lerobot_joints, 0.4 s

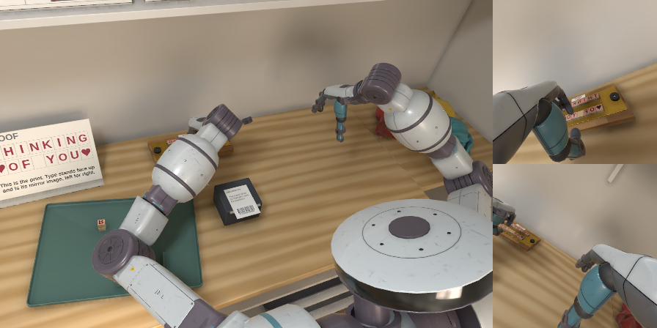R joints 107 55 -40 117 -116 101 -135, 720 -282 245, 0 0 -100, 100 0 0, 119, tips 21 -14 152, 30 130 154, 6 130 155. L joints 104 27 -57 96 32 -97 65, 885 78 78, 7 1 -100, -96 -27 -7, 20, tips 24 -30 133, 25 -86 135, 8 -54 93. Torso joints 276. Base. Camera -13 418 1018, 60 -35 -72, -39 -91 12
{"right_j1.pos": 107.0, "right_j2.pos": 55.2, "right_j3.pos": -40.3, "right_j4.pos": 116.7, "right_j5.pos": -116.2, "right_j6.pos": 101.4, "right_j7.pos": -134.6, "right_grip.pos": 100, "right_thumb_x.pos": 21.3, "right_thumb_y.pos": -13.6, "right_thumb_z.pos": 151.9, "right_index_x.pos": 30.0, "right_index_y.pos": 129.6, "right_index_z.pos": 153.6, "right_middle_x.pos": 5.7, "right_middle_y.pos": 130.3, "right_middle_z.pos": 154.5, "left_j1.pos": 103.8, "left_j2.pos": 27.2, "left_j3.pos": -57.4, "left_j4.pos": 96.0, "left_j5.pos": 31.7, "left_j6.pos": -97.1, "left_j7.pos": 64.5, "left_grip.pos": 17, "left_thumb_x.pos": 24.5, "left_thumb_y.pos": -30.1, "left_thumb_z.pos": 133.1, "left_index_x.pos": 25.1, "left_index_y.pos": -86.3, "left_index_z.pos": 135.3, "left_middle_x.pos": 8.5, "left_middle_y.pos": -54.4, "left_middle_z.pos": 92.9, "t1.pos": 276.4, "forward.pos": 0.0, "left.pos": 0.0, "turn_left.pos": 0.0}

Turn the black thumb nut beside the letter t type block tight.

{"right_j1.pos": 107.0, "right_j2.pos": 55.1, "right_j3.pos": -40.3, "right_j4.pos": 116.7, "right_j5.pos": -116.3, "right_j6.pos": 101.4, "right_j7.pos": -134.6, "right_grip.pos": 100, "right_thumb_x.pos": 21.2, "right_thumb_y.pos": -13.5, "right_thumb_z.pos": 151.9, "right_index_x.pos": 30.0, "right_index_y.pos": 129.5, "right_index_z.pos": 153.6, "right_middle_x.pos": 5.7, "right_middle_y.pos": 130.2, "right_middle_z.pos": 154.5, "left_j1.pos": 108.3, "left_j2.pos": 11.7, "left_j3.pos": -61.0, "left_j4.pos": 77.9, "left_j5.pos": 23.8, "left_j6.pos": -104.1, "left_j7.pos": 76.5, "left_grip.pos": 17, "left_thumb_x.pos": 24.6, "left_thumb_y.pos": -30.1, "left_thumb_z.pos": 133.1, "left_index_x.pos": 24.8, "left_index_y.pos": -86.6, "left_index_z.pos": 135.4, "left_middle_x.pos": 8.5, "left_middle_y.pos": -54.5, "left_middle_z.pos": 93.0, "t1.pos": 276.8, "forward.pos": 0.1, "left.pos": 0.0, "turn_left.pos": 0.0}
